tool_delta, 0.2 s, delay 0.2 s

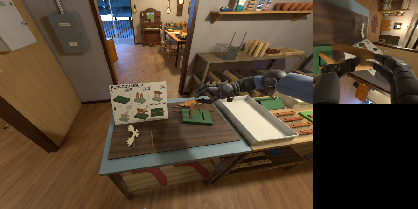R 265 426 554, -91 41 8, -42 -91 -5, 35, tips 0 -26 176, 15 32 178, -15 32 178. Base. Head 9 41. Camera 699, 0 66 75, 100 1 0

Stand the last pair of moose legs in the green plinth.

R462434439463494507485t500525490i500479494m500480494 B500500500 E499500
